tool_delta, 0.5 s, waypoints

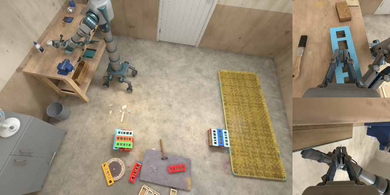R -961 1403 1357, -88 8 -47, 47 0 -88, 2. L -1010 1403 1438, 20 70 69, 96 0 -28, 10. Base. Camera 2316, 0 90 43, 100 0 0

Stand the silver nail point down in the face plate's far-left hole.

R508497500500500500501 L500500500
